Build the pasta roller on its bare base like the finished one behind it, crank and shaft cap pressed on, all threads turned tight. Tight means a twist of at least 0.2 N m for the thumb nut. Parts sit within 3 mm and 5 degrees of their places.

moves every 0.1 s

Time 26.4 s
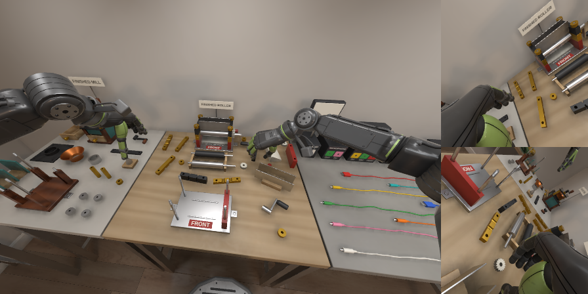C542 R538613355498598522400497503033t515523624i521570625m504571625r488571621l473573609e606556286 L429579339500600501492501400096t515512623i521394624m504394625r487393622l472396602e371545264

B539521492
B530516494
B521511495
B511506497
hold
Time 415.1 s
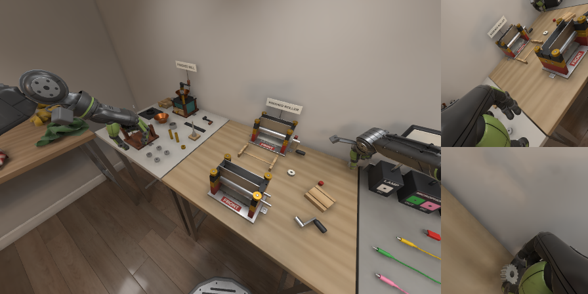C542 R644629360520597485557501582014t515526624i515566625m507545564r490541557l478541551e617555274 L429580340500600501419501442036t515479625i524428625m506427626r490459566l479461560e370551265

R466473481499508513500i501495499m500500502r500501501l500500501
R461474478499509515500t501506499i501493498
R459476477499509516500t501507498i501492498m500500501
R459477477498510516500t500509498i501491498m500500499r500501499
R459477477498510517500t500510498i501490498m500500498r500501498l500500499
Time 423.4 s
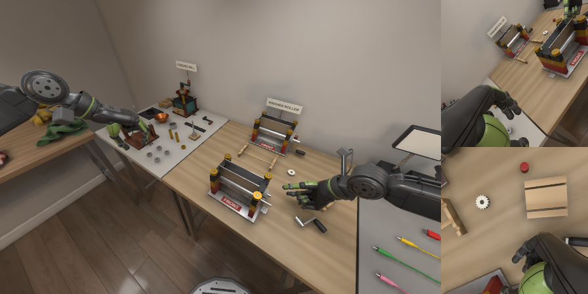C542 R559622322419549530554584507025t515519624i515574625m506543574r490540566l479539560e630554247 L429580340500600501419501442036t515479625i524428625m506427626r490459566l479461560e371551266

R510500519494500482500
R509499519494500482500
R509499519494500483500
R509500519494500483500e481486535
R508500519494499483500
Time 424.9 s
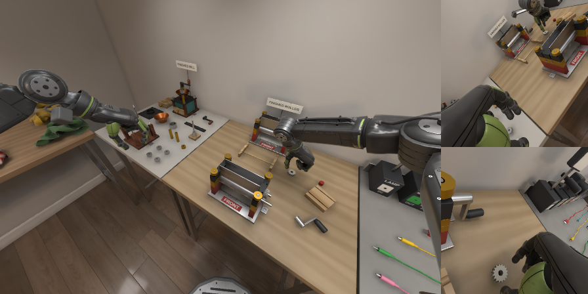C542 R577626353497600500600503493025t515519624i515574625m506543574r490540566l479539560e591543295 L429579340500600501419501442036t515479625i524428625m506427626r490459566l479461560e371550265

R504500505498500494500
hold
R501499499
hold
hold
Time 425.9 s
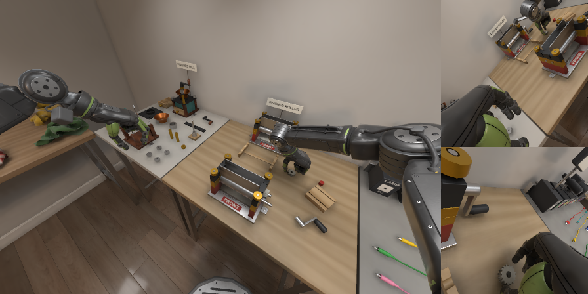C542 R577633354501600499600499493025t515519624i515574625m506543574r490540566l479539560e589551298 L429579339500600501419501442036t515479625i524428625m506427626r490459566l479461560e371550265

R501510499
R500505499
hold
hold
Rt500504500i499495500
Ri500495500
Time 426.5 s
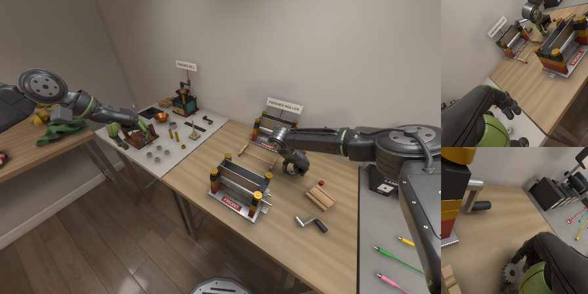C542 R577635354501600499600499493022t515521624i515573626m506543574r490540566l479539560e588552298 L429579339500600501419501442036t515479625i524428625m506427626r490459566l479461560e371550265

Rt500504500i500495500
Rt500503500i500494500
Rt500503500i500494500
Rt500503501i500494500
Rt500503500i500493499
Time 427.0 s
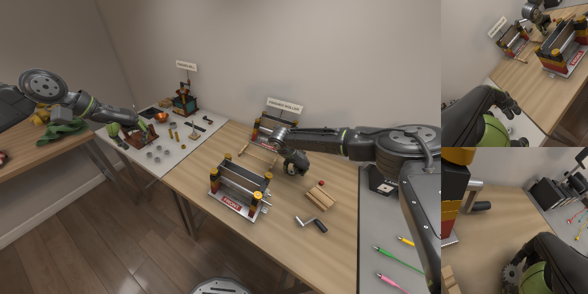C542 R577635354501600499600499493015t515525625i515567626m506543574r490540566l479539560e588552298 L429579340500600501419501442036t515479625i524428625m506427626r490459566l479461560e371550265

Rt500501500i500497499
Rt500505498i501494498m500500499r500500499l500500499
Rt501510497i502490497m500500497r500500497l500500497
Rt501512497i502489497
Rm500500497r500500497l501500497
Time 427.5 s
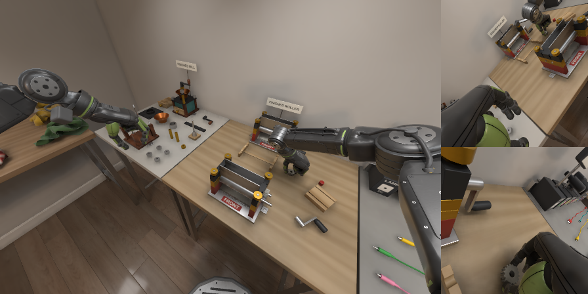C542 R577635354501600499600499493013t515526624i516565625m506543571r490540563l479539557e588552298 L429579339500600501419501442036t515479625i524428625m506427626r490459566l479461560e371550265

Rm500500497r500500497l501501498
Rm500500497l501501498
Rm500500497r500500497l500500498
hold
Rm500500497r500500497l500500498
hold
Rm500500497r499501498l500501498
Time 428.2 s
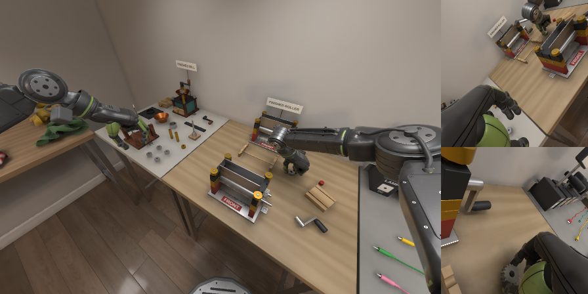C542 R577635354501600499600499493013t515526624i516565625m506544566r491540558l479540553e588552298 L429579339500600501419501442036t515479625i524428625m506427626r490459566l479461560e371550265

hold
hold
Rm500501499r500501499l500501499
R501499498
hold
Rm500501499r500502499
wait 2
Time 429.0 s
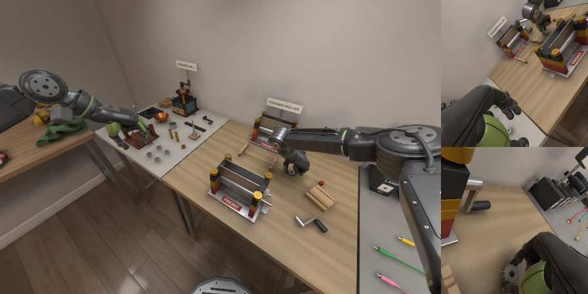C542 R577635353501600499600499493014t515526624i516565625m506545563r490543556l478542551e588552298 L429579339500600501419501442036t515479625i524428625m506427626r490459566l479461560e371550265

R501491499
R502482499501500502500
R501477498503501506500
R500477495505502510500
R499482491507502513500
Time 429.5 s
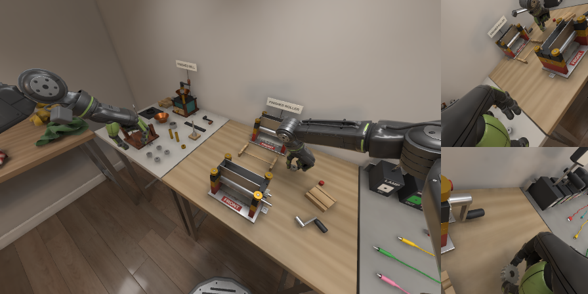C542 R577625353490599505599511491014t515526624i516565625m506545562r490543556l478542551e594547294 L429579339500600501419501442036t515479625i524428625m506427626r490459566l479461560e371550265

R498487488507502515500
R496489487507502515500
R495490487508502515500
R495490486508502515500e525496476
R496489486507502516500
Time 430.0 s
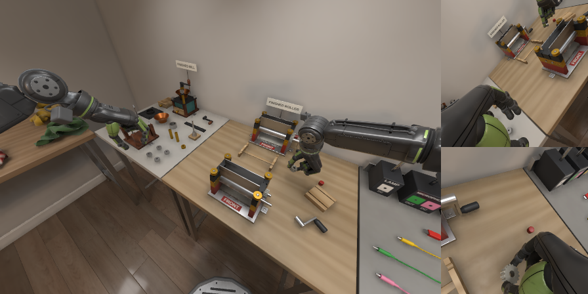C542 R573620346463591520591539491014t515526624i516565625m506545562r490543556l478542551e610544282 L429579340500600501419501442036t515479625i524428625m506427626r490459566l479461560e371550265

R496490487507502515500
R496491487507502515500
R495490487507502515500
R496491488507502513500
R497493491505501510500
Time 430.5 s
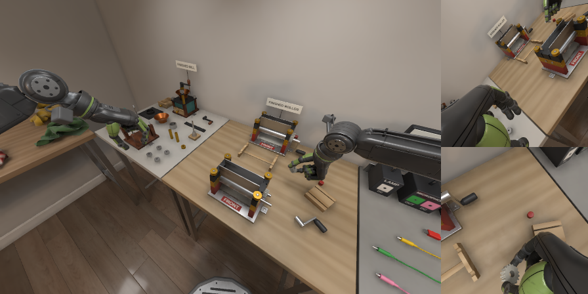C542 R569615341442575533578563494014t515526624i516565625m506545562r490543556l478542551e621547268 L429579340500600501419501442036t515479625i524428625m506427626r490459566l479461560e371550265

R498496494503501507500
R499498497
hold
hold
B496502500
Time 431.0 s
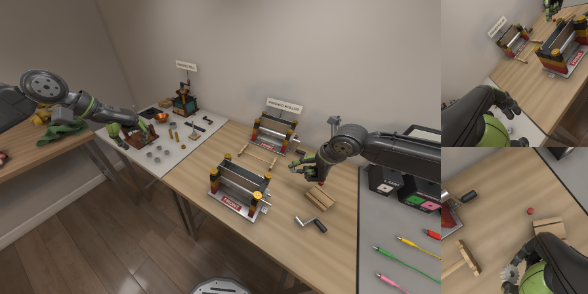C542 R569614340439571535575566495014t515526624i516565625m506545562r490543556l478542551e623548264 L429579340500600501419501442036t515479625i524428625m506427626r490459566l479461560e371550265

B486508500
B473516500
B462522501
B457525501
B461523500
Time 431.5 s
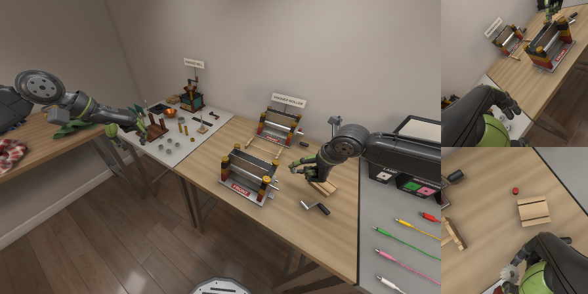C542 R569613339439571535575566495014t515526624i516565625m506545562r490543556l478542551e625548266 L429579339500600502419501442036t515479625i524428625m506427626r490459566l479461560e372550267

B471518500
B485509500
hold
hold
hold
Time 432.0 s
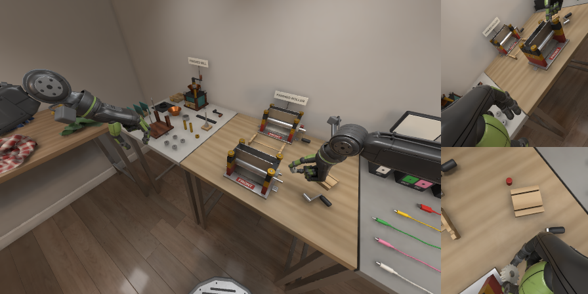C542 R569615340439571534575566494014t515526624i516565625m506545562r490543556l478542551e622548263 L430580340500600501419500442036t515479625i524428625m506427626r490459566l479461560e370550265

hold
Rt502511498
hold
hold
hold
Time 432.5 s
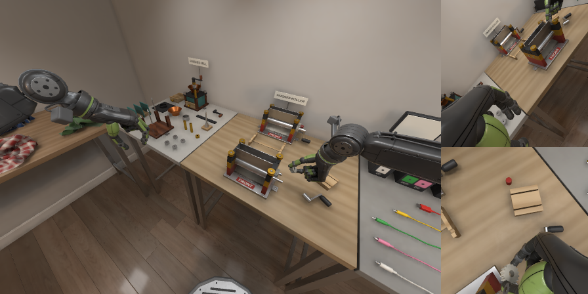C542 R569614340439572535575566495014t516526624i516565625m506545562r490543556l478542551e623548265 L429579340500600501419501442036t515479625i524428625m506427626r490459566l479461560e371550266

hold
hold
R499499495502501504500
R498499491504501508500
R498501488506501511500
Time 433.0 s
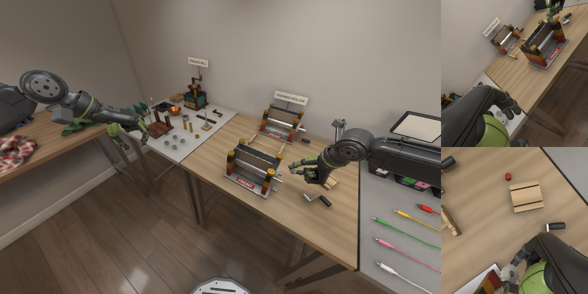C542 R568614338434565538569572497014t517526624i516565625m506545562r490543556l478542551e625549261 L429579340500600501419501442036t515479625i524428625m506427626r490459566l479461560e371550265

R498502486508502514500
R497502485508503516500
R496501485508502517500
R495502486509502517500
R495503485509502517500
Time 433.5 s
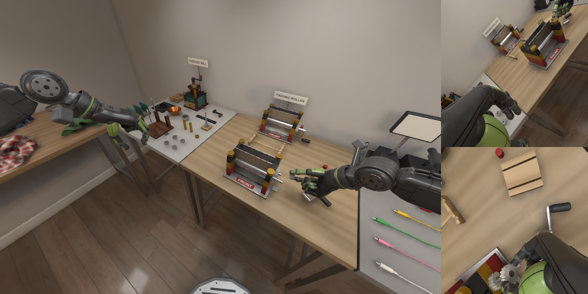C542 R565615331421536550544589507014t517526624i516565625m506545562r490543556l478542551e631555245 L429579340500600501419501442036t515479625i524428625m506427626r490459566l479461560e371550266

R495506485508502516500
R495509485508502516500t500510497
R495511486508502516500
R495511488507502515500
R493508495506502510500
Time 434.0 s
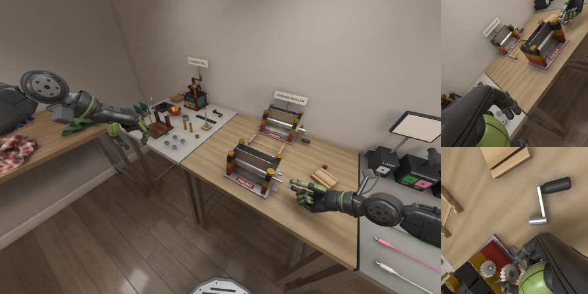C542 R562619325417504556518597519014t516526624i516565625m506545562r490543556l478542551e632559235 L429579340500600501419501442036t515479625i524428625m506427626r490459566l479461560e371550266

R491505501503501506500
R492501502501500503500
hold
hold
R500499498
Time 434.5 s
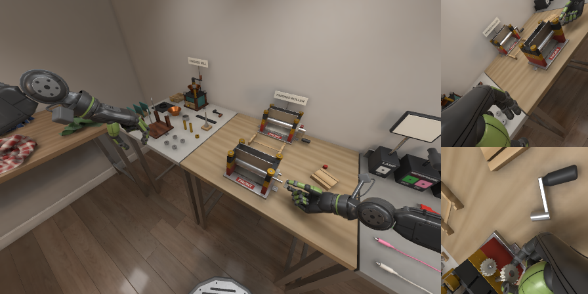C542 R560620326417500556514597521014t516526624i516565625m506545562r490543556l478542551e632560237 L429579340500600501419501442036t515479625i524428625m506427626r490459566l479461560e371550266

hold
R498499500
R496498501
R495498501t499510498
R495499501
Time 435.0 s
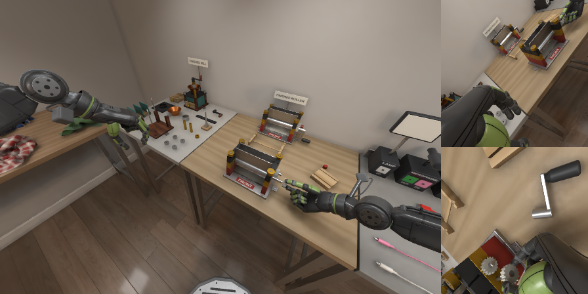C542 R558620326417500556514597520014t516526624i516565625m506545562r490543556l478542551e632560238 L429579340500600501419501442036t515479625i524428625m506427626r490459566l479461560e371550266

R495499501
R496499502
R496499502
R500499499
hold
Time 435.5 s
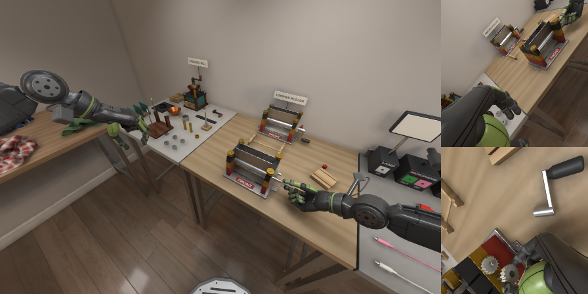C542 R557620327417500556514597520014t515526624i516565625m506545562r490543556l478542551e631561240 L429579340500600501419501442036t515479625i524428625m506427626r490459566l479461560e370550266

hold
hold
hold
hold
R502499498
R504499497
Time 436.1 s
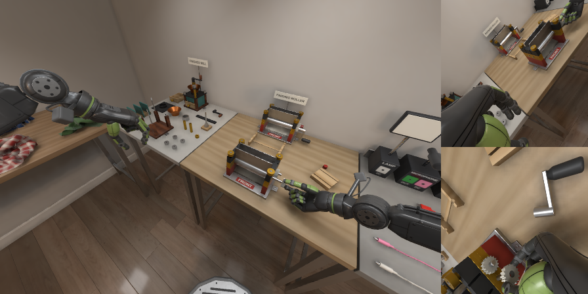C542 R558620327417500556514597520014t515526624i516565625m506545562r490543556l478542551e632560239 L429579340500600501419501442036t515479625i524428625m506427626r490459566l479461560e371550266

R504499497t501511498
R502499498
hold
hold
hold
R500500500500499499500
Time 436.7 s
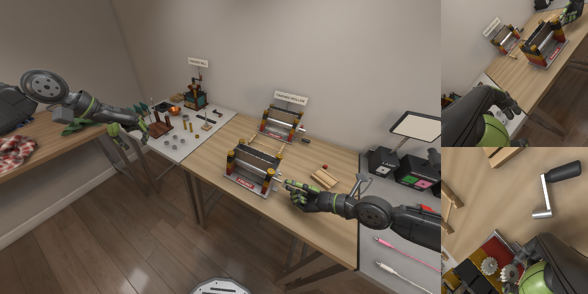C542 R559620326417501556515597520014t515526624i516565625m506545562r490543556l478542551e632560238 L429579340500600501419501442036t515479625i524428625m506427626r490459566l479461560e371550266

R500500500500498499500
R498499501
R496499502
R496499502
R496499502
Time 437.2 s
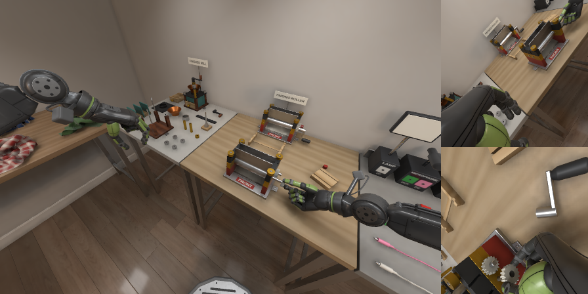C542 R557620327416501555515597521014t515526624i516565625m506545562r490543556l478542551e631561240 L429579340500600501419501442036t515479625i524428625m506427626r490459566l479461560e371550266

R496498502
R496499502
R496499502
R495499502
R495499502
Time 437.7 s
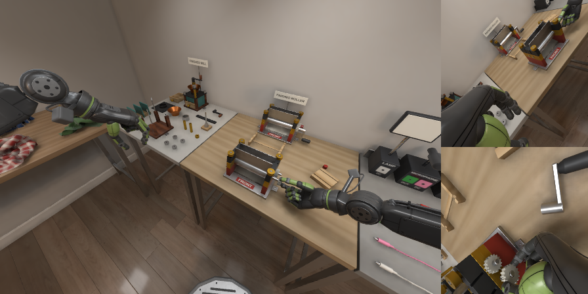C542 R554620329416501555515597521014t515526624i516565625m506545562r490543556l478542551e631561243 L429579340500600501419501442036t515479625i524428625m506427626r490459566l479461560e371550266

R496499502t502511497i501490498
R496499502
R496499502
R496499502
R496499502
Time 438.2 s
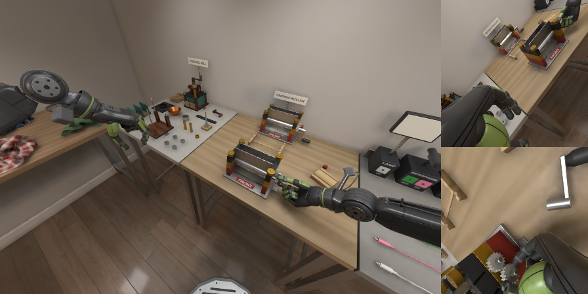C542 R553620331416501555515597521014t516527624i515566626m506545562r490543556l478542551e630562245 L429579340500600501419501442036t515479625i524428625m506427626r490459566l479461560e371550266

R496499502
R496499502
R496499502
R497499501
hold
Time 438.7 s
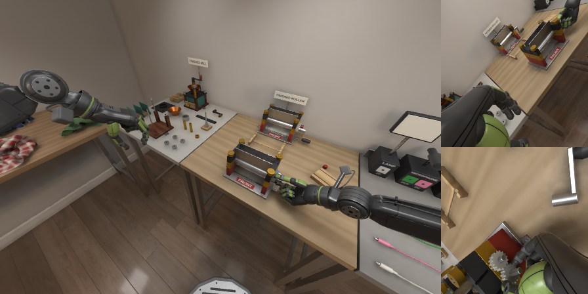C542 R550620332416501555515597521014t516527624i515566626m506545562r490543556l478542551e630563247 L429579340500600501419501442036t515479625i524428625m506427626r490459566l479461560e371550266

Rt500509498i502488497
hold
hold
Rt500505499i501494499
Rt500501500i500499500
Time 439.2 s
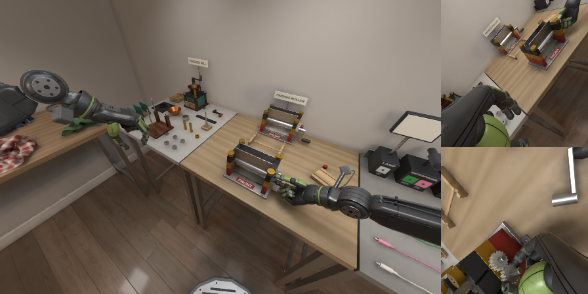C542 R550620332416501555515597521014t516526624i516566626m506545562r490543556l478542551e630563247 L429579340500600501419501442036t515479625i524428625m506427626r490459566l479461560e371550266

Rt500498500i500502500
Rt500496500i500504500
Rt500494500i500508500m500499502r500499502l500499501
Ri500507499m500498507r500498504l500499503
Rt499498500m500498507r500497505l500499503
